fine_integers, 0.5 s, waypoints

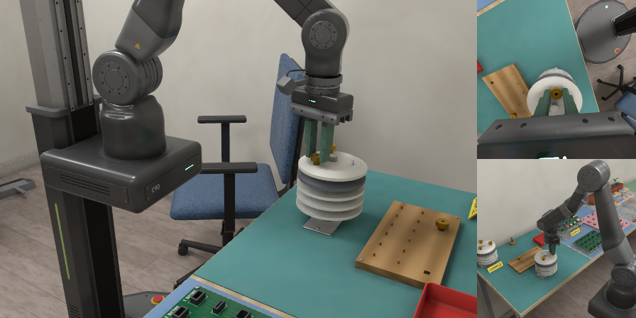R 502 18 157, 1 0 -100, -93 36 -1, 24. Base. Camera 745 -753 480, -44 81 -39, 88 47 0
50205,1760,15702,-17708,25871,-111,2358,0,0,0

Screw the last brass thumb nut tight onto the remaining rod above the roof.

50627,1941,17582,-18495,25352,-84,3358,-12,2,1
